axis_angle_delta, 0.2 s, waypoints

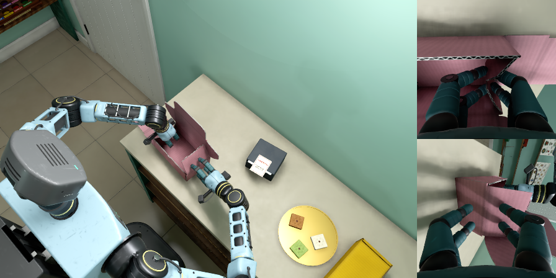R 453 -49 84, 14 90 -41, -6 42 91, 43, tips 18 -30 131, 19 29 131, -19 30 131, -19 -30 131. L 479 146 40, 19 0 -98, 12 99 3, 0, tips 17 7 130, 19 -5 125, -19 0 126, -19 14 132. Base. Camera 104 -404 1270, 34 31 -89, 68 -74 1

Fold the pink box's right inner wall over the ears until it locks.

right position: 0.3 1.8 0.2; rotation: -0.96 -0.21 -0.18 4.2; gripper: 4.4; index: 0.0 0.2 0.0; middle: 0.0 0.0 0.0; ring: 0.0 0.0 0.0
left position: 0.0 0.1 -1.1; rotation: -0.32 0.83 -0.45 1.0; thumb: 0.2 -2.1 -1.3; index: 0.0 1.8 -1.0; middle: 0.0 2.2 -1.5; ring: 0.0 -3.8 -2.5
base: 0.0 0.0 0.0
